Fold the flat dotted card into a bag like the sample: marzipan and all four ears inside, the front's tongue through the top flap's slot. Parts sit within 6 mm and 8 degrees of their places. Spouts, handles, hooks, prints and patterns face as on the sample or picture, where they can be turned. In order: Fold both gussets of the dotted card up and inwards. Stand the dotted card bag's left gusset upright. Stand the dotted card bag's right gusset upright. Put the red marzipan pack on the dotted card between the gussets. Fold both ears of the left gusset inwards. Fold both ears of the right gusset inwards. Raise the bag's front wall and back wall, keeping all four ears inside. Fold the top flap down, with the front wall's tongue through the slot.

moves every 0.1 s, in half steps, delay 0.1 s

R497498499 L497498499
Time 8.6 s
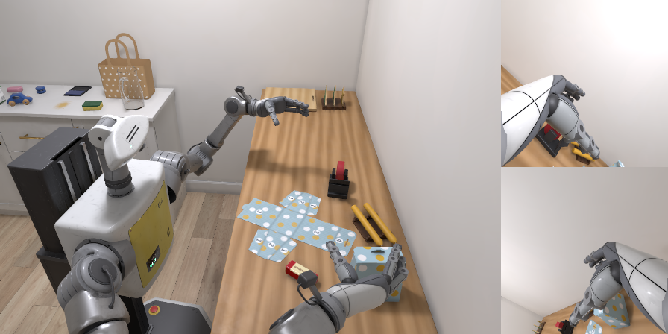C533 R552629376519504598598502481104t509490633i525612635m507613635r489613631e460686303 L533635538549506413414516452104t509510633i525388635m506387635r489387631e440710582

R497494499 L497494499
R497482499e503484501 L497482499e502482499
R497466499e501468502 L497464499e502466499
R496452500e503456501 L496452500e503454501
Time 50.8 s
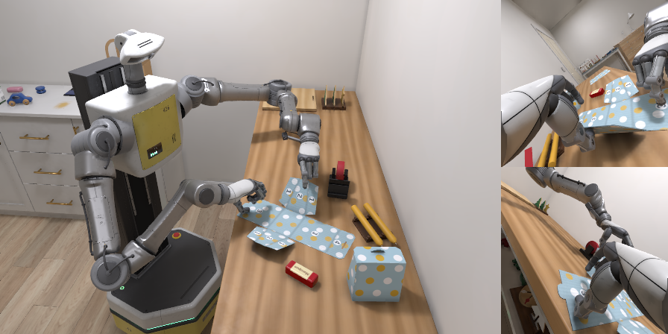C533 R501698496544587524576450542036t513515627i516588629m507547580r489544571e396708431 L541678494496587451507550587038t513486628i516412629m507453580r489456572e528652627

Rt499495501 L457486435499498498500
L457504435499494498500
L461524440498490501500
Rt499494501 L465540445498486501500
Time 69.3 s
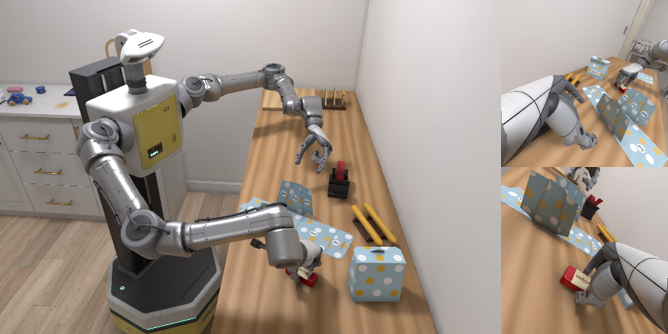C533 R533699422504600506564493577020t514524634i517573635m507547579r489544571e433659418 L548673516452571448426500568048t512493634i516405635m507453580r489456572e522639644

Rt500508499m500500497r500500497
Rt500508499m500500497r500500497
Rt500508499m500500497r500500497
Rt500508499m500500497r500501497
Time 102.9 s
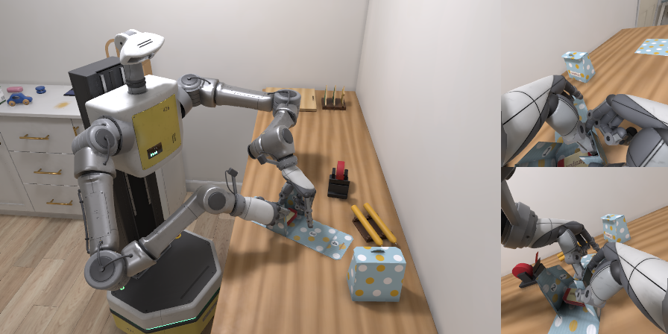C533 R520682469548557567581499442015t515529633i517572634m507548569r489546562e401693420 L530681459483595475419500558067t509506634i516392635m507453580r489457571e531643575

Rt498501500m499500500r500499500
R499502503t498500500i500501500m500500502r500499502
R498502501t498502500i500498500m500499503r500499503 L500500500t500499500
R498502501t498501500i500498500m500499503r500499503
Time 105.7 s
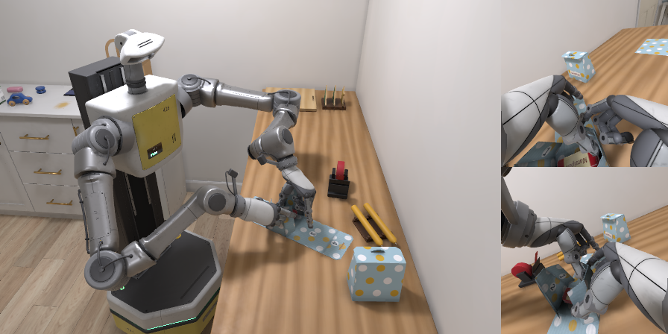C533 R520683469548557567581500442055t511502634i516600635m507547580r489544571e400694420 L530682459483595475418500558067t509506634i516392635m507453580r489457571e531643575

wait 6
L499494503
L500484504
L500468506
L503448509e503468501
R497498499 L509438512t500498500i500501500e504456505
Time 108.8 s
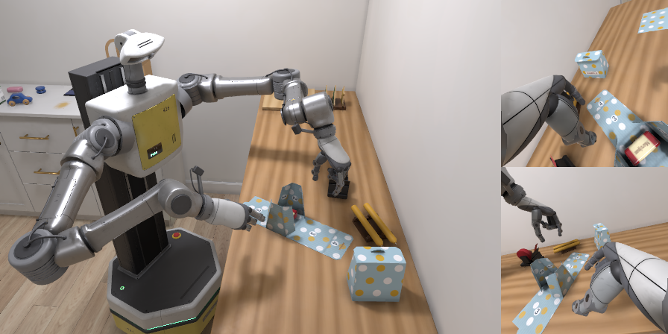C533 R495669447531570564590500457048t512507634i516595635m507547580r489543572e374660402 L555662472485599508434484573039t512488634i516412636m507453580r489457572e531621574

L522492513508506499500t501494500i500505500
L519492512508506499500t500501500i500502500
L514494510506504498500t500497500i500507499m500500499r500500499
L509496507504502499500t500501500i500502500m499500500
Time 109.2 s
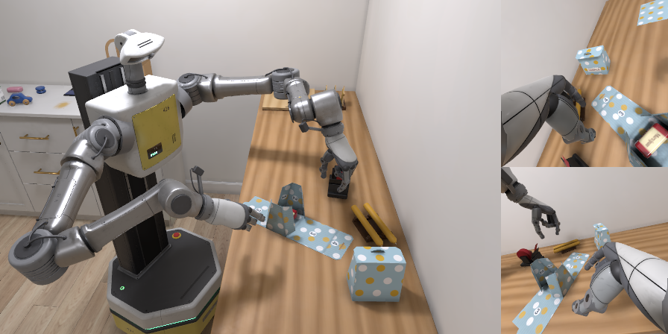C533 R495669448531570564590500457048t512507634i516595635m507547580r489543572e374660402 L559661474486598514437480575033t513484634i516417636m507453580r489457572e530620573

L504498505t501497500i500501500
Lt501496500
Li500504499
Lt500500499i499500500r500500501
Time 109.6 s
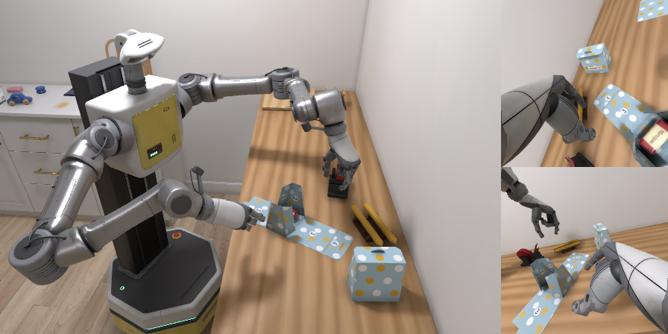C533 R495669447531570564590500457048t512507634i516595635m507547580r489543572e374660402 L561660475487598516438479575029t513482634i517419636m506453580r489457571e530619572

Lt500501500i500498500
Lt499506501i500492501
Lt498512502i500485502
Lt497520501i500476500
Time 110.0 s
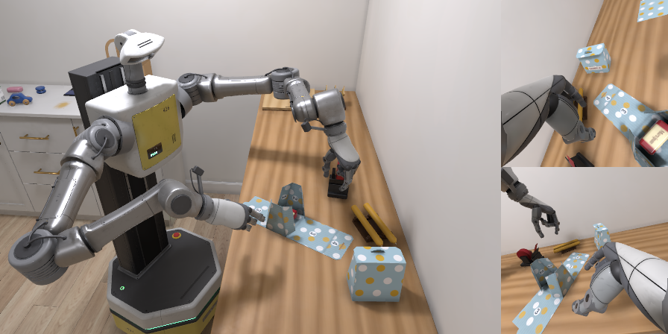C533 R495669447531570564590500457048t512507634i516595635m507547580r489543572e374660402 L561660475487598516438479575034t513485635i516415636m506453580r489457572e530620572

Lt497521499i500477498
Lt498516497m501500500
hold
Li500498499
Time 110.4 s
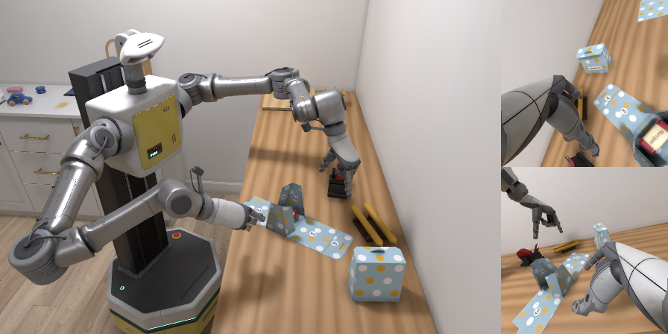C533 R495669447531570564590500457048t512507634i516595635m507547580r489543572e374660402 L561660475487598516438479575071t509509633i516390635m507453580r489457572e530620572

hold
hold
Rt500496501i500504501
Rt498491501i500506501
Rt498489500i500513499
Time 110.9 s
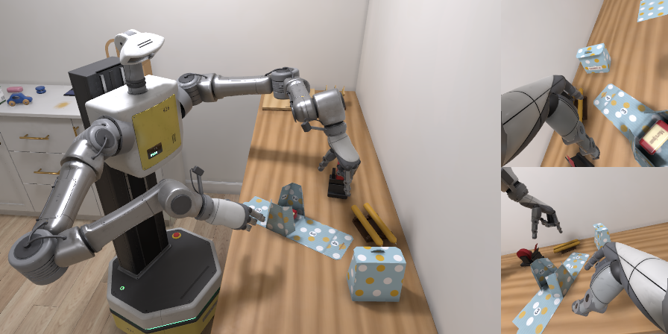C533 R495669447531570564590500457052t511505635i516598636m507547580r489543572e374660402 L561660475487598516438479575071t509510633i516393636m507453580r489457572e530620572

Rt498489499i500512499
Rt499491498i500509498
hold
hold
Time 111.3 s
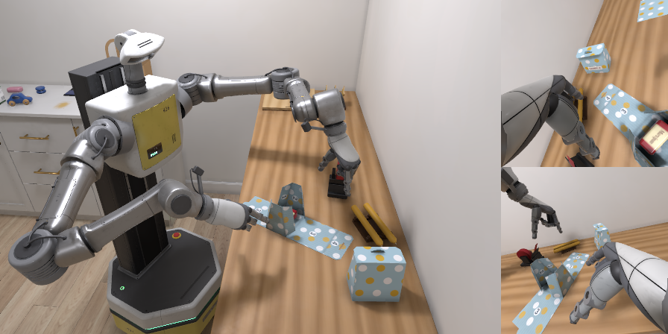C533 R495669447531570564590500457072t509491633i516611634m507547580r489543572e374660402 L561660475487598516438479575071t509510633i516393636m507453580r489457572e530620572

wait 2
L500498504
R501498504 L500498506 B500500499
R504498505498498501500 L503498508 B500500498
R505498507 L504498511500498500500e500496500 B499501496
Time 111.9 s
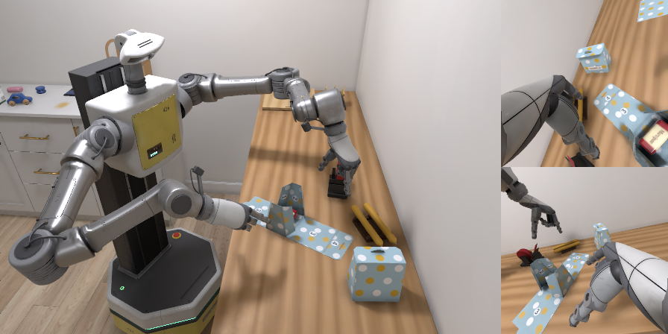C533 R495669447531570564590500457074t509490633i516612634m507547580r489543572e374660402 L561660475487598516438479575071t509510633i516393636m507453580r489457572e530620572

R507498508500498500500 L506498515e500496506 B499501494
R510498511500496500500 L507496519499496498500 B499502493
R513498512 L510498520 B499502492
R516498513500496500500 L510500522500496500500 B499502490
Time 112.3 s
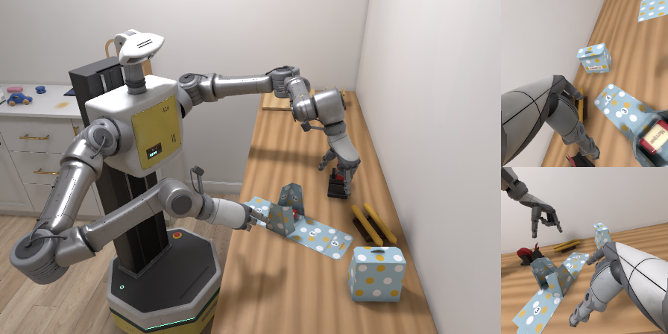C533 R495670448530571564591500458074t509490633i516612634m507547580r489543572e374660402 L561660475488598516437480575071t509510633i516393636m507453580r489457572e531619573

R516498515500496500500 L512500526500496500500 B499502489
R518498515500496500500 L512498527500496500500 B499502487
R521496518499494498500 L514498531500494500500 B498503486
R523498517499494498500 L516498532500492500500 B498503485
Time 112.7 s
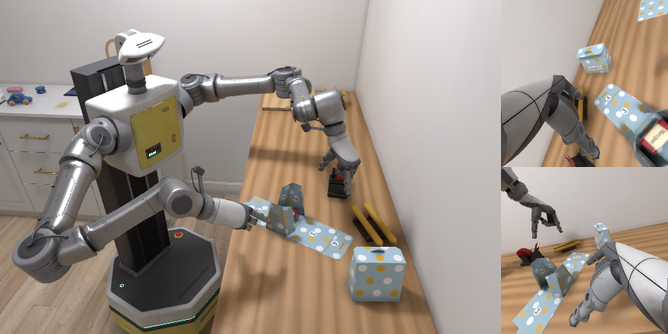C533 R495669448530570564590500457074t509490633i516612634m507547580r489543572e374661404 L561660475487598516438480575071t509510633i516393636m507453580r489457572e532619573

R525498521500494500500 L518498536500494500500 B498503484
R525498521500494500500 L518496538500494500500 B498503482
R527498522500492500500 L521498539500492500500 B498504481
R530498523500492500500 L522498541500492500500 B498504481
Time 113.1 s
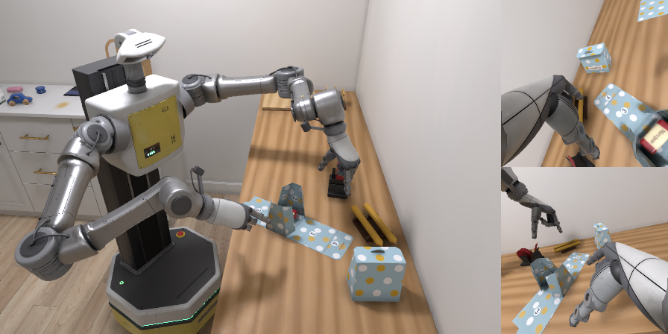C533 R495670448530570564590500457074t509490633i516612634m507547580r489543572e374663407 L561660475487598516437480575071t509510633i516393636m507453580r489457572e534619574

R532498524500492500500 L522498543500492500500e505494530 B498504480
R532498524500492500500 L523498545500492500500e505496532 B498504479
R532496524499492498500 L521496545500492500500e506502534 B498505478
R533498526497492499500 L524500549501490502500e506504534 B497505477
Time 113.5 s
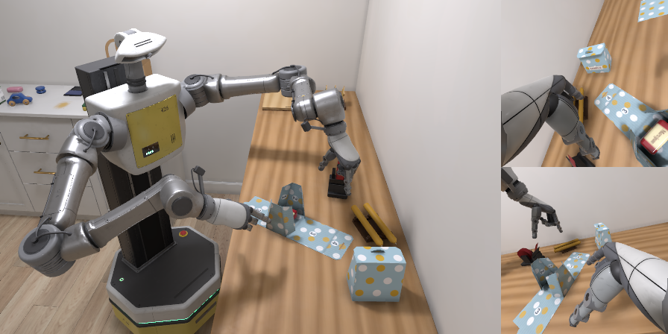C533 R496669448530570565591500458074t509489633i516612634m507547580r489543572e374663410 L561660475488598516437480575071t509510633i516393636m507453580r489457572e537618574

R536498527498492501500 L527498550500490500500 B497505477
R534498528500490500500 L524498549500490500500 B497504477
R535496525500490500500 L524498549500490500500 B498504476
R535498525500490500500 L524498549500490500500 B498505475
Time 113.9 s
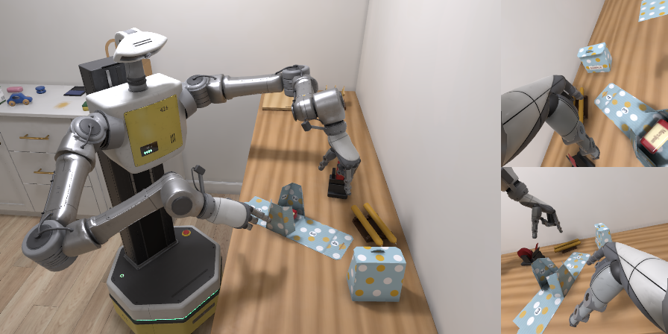C533 R496669448530571564591500458074t509489633i516612634m507547580r489543572e373664414 L561660476487598516437480575071t509510633i516393636m507453580r489457572e540619575

R538498527500490500500 L527498550500490500500 B497505475
R538498528499492498500 L528500552502490499500 B497505475
R536498529499492498500 L526498552502490499500 B497505475
R536498527500490500500 L525496550500490500500 B497505476
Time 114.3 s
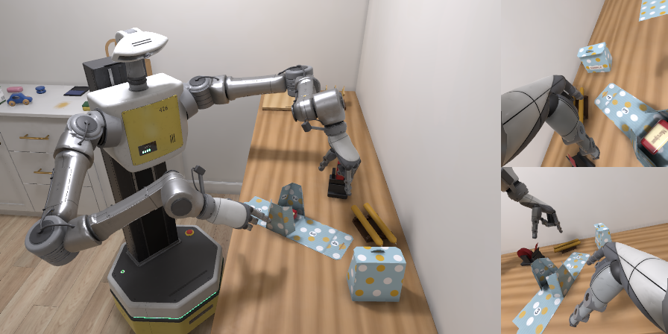C533 R496669448530571564590500457074t509489633i516612634m507547580r489543572e373664420 L561660476488598516437480575071t509510633i516393636m507453580r489457572e543619576

R536498527500490500500 L525498550501490502500e503494537 B497505476
R536498527500490500500 L525498550501492502500 B498505476
R533498526500492500500 L524498549500492500500 B498505476
R534498524499492498500 L524498547500490500500 B497504476
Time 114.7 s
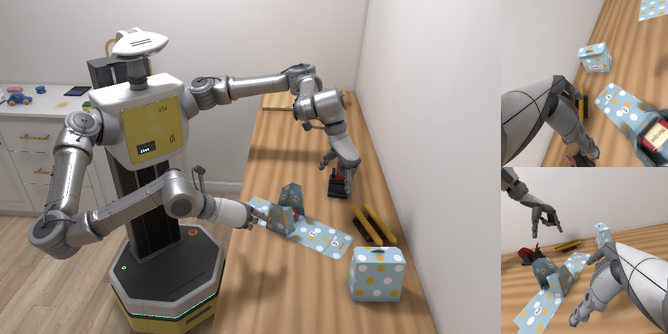C533 R496669448530570565591500458074t509489633i516612634m507547580r489543572e373663424 L562660476487598516437479575071t509510633i516393636m507453580r489457572e545618576

R532498524499492498500 L523498545500490500500 B497504477
R531498525500492500500 L521496545500490500500 B497505478
R531498525500492500500 L520498544502492499500 B498505478
R532498522500492500500 L522498543502492499500 B498504479
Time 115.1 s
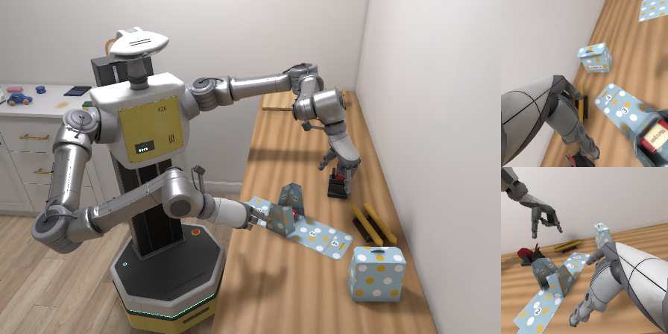C533 R496669448530570564590500457074t509489633i516612634m507547580r489543572e373663429 L561660476487598516437480575071t509510633i516393636m507453580r489457572e547617577

R528498519500492500500e538490505 L521498539500492500500 B498504480
R525498521499492498500e534490505 L516496537500492500500 B498504481
R522496520499494498500 L516496537500494500500 B498503482
R524498519500494500500 L517498534500494500500 B498503483
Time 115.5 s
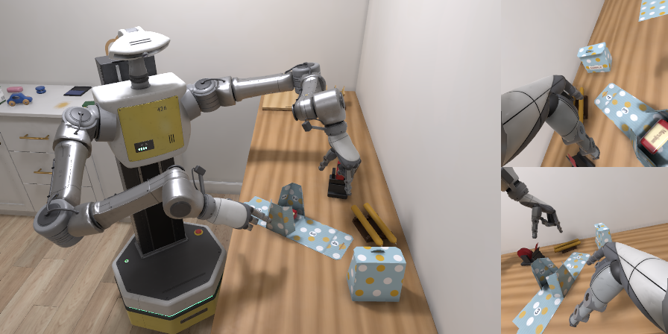C533 R496669448530571564591500458074t509489633i516612634m507547580r489543572e372661432 L562660476487598516437480575071t509510633i516393636m507453580r489457572e549617577

R521498518500494500500 L514498531500494500500 B498503484
R519498516500494500500 L513496529500494500500 B498503486
R518498515500496500500 L512498527500494500500 B498503487
R516498513499496498500 L511498524 B499503488
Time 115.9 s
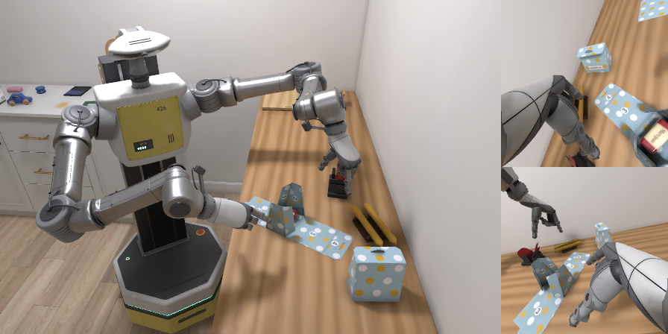C533 R496670448530570564590500457074t509489633i516612634m507547580r489543572e373660437 L562660476487598515437480575071t509510633i516393636m507453580r489457572e551616577

R513498512499496498500 L508498521502496499500 B499502489
R512498508500496500500 L509498518502496499500 B499501491
R507498508 L506496515500496500500 B499501492
R505496509500498500500 L503496514 B499501494
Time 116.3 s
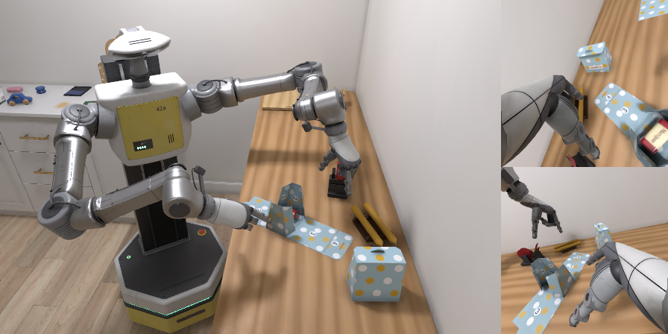C533 R496670448530570564590500457074t509489633i516612634m507547580r489543572e372660439 L561660476487598516437479575071t509510633i516393636m507453580r489457572e551616577

R505498507 L502498510 B500501495
R503498503 L503498508500498500500 B500501497
R500498500
hold
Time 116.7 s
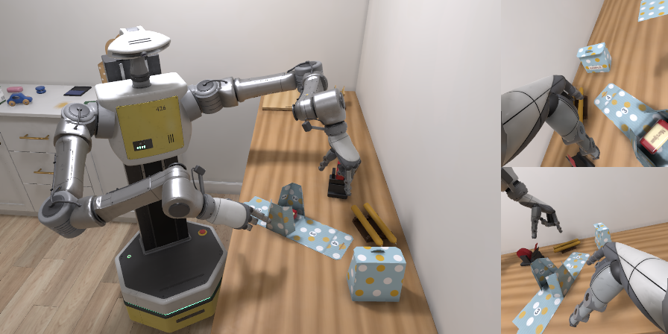C533 R496670448530570564590500457074t509489633i516612634m507547580r489543572e373660439 L562661476487598516437479575071t509510633i516393636m507453580r489457572e552616577

hold
hold
hold
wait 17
R496498508497502499500 L497498499
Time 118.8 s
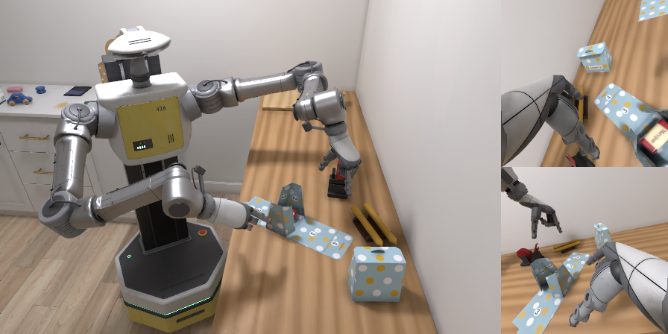C533 R496669448530570564590500457074t509489633i516612634m507547580r489543572e373660439 L562661476487598516437479575071t509510633i516393636m507453580r489457572e552616577

R495498515493502498500t500503501i500497501 L499500496t501497501i500498500
R489500523487504500500 L501502491t500492502i500501500m500500499r500500499
R488500532483506500500t501504501i500496502 L501504487t501496501i500499500m499500500
R488500536480508499500i500498501 L503504484t500498500i500501500
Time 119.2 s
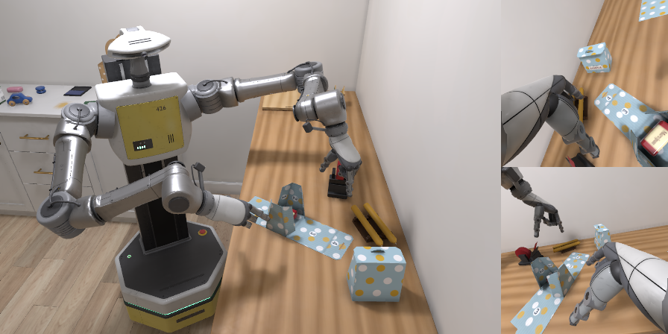C533 R495670451532575558589497455070t509492634i516610635m507547580r489543572e370660439 L562661474487598516437479575066t509506634i516393636m507453580r489457571e552616575

R488500536480508499500t500501500i500497501 L503504484t500497500i500505501m500500499
R489500534480508499500t500501500i500498500 L503504486t500501500i500501500m501500500r500500501
R489500534480506499500t500504501i500496501m500500499r500500499 L501504487t501498500i500503500
R488500536480506499500t500501500i500501500m499500500 L503504486t501497499m500500501
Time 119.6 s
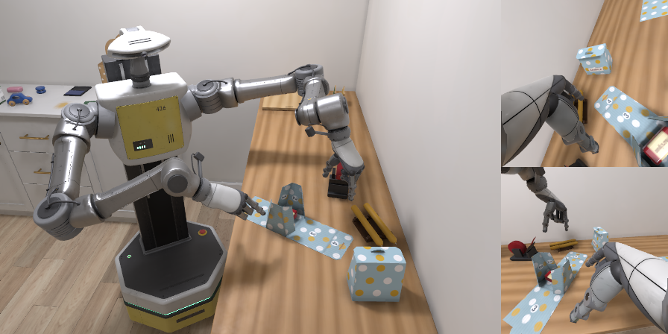C533 R493670457536581546586490451066t509494634i516606636m507547580r489543572e369662439 L563662471486598516437479575063t510504634i516395636m507453579r489457571e552617572

R488502536480508499500t501503499i500498499m499500500 L503504484t501497500i500503500
R490502536480508499500t500502499i500498499m500500501 L503504484t501497500i500503500
R490500536480506499500t501503499i500498499m501500500 L501502487t501495500
R489500538478506499500t500502500i500499500 L503502486t501496500i500503500
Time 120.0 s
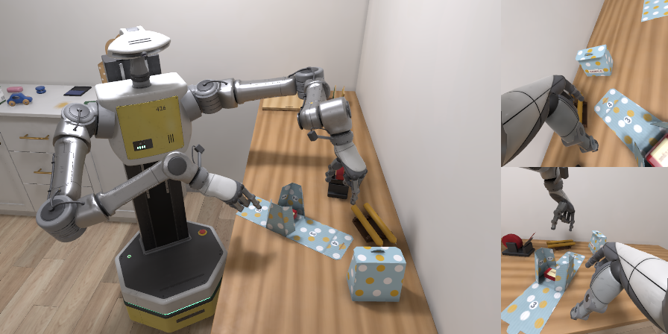C533 R491671465539587529583480448061t510498634i516603635m506547580r489543571e370665440 L565664467486598516437479575057t510500634i517399636m507453580r489457572e551619567

R489502538478508499500t500506501i500494501m500500499 L503504486t501496500
R490502536481508501500t501503500i500498500m499500500 L501504485t501496500i500502500
R489502534481508501500t501505500i500496500 L503504484t501496499i500502499
R490500536480506499500i500497500 L503504484t501496498i500502500
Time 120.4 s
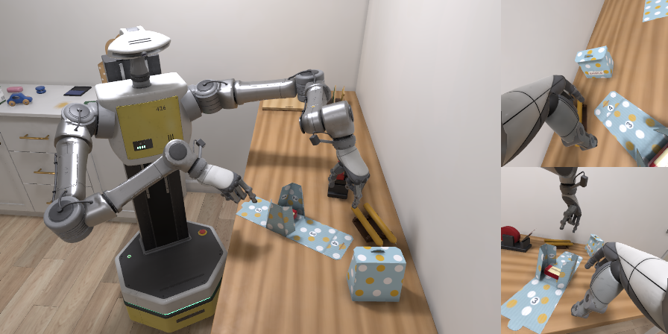C533 R489672472541590513580472447054t511503634i516600636m506547580r489543571e375666442 L566665464486598516437479575050t511494634i517402636m507453580r489457572e551620564

R490502536480506499500t500503500i500498500m501500500e526498507 L503504486t501495496i499504499
R490502536480508499500t500508500i500493500m501500498r500500499e528494507 L501504487t501495495i499505497
R490500536478508499500t501503499i500499500m501500500r500500501 L503504486t501496495i500505496
R488502536478508499500t501502497i500497497m500500501r500500501 L503506484t501497496i500504495
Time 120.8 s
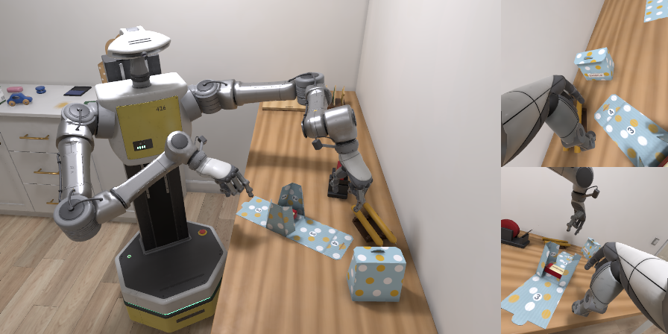C533 R488672478542591497576463447045t512510634i516594636m507547579r489543570e381666444 L567667460486598516437479575040t513487629i516408633m507453580r489457572e550621560

R490506538481508501500t500502500i500498500m500500501 L503510484t501496496i500504495
R493508539481506501500t500507499i500492500m500500498r500500498 L503512484499498498500t501497496i500504495
R497510544480506499500t501501497i500498497m499500500r499500500 L503516484t501497497i500504495
R504522552483508500500t501501495i500499495m500500501r500500501 L502528482i500505496
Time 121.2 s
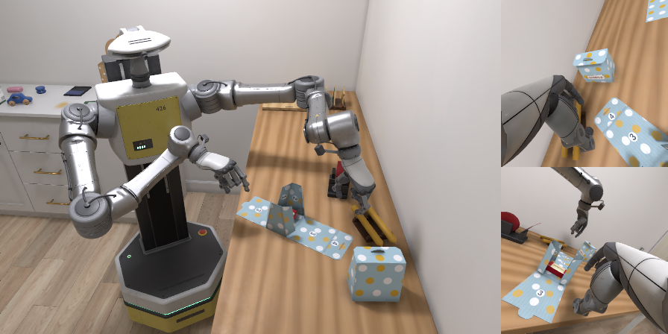C533 R486674485542589483574456449040t512513633i516590635m507547580r489543571e387666446 L568669457487598516437479575033t514483624i516414628m507453580r489457572e550623557

R513536557485506501500t500499497i500501496m500500501r500500501e560512535 L504542482t500498499
R523546556490502502500t500503500i500497500m500500499r500500499e552516536 L504568482e495532476
R530550551t500499500i500500499m499500500r500500499e542524538 L500588483t500499500i500499500e496540478
R525540538500500500500t500502499i500497499m500500499e528522530 L498576488t500498501i501504499m500500499r500500499e498538484
